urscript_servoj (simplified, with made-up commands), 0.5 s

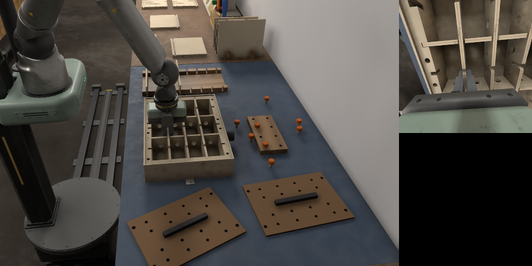R joints 48 38 19 115 -23 31 -102, 429 -248 796, 0 0 -100, 100 -2 0, 5. Torso joints 482. Base. Camera 397 -1096 1458, 12 79 -60, 99 -14 1
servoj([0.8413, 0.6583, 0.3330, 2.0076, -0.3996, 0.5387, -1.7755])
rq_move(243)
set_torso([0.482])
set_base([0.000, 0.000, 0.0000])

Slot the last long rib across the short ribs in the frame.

servoj([0.8384, 0.6649, 0.3293, 2.0069, -0.4029, 0.5327, -1.7728])
rq_move(199)
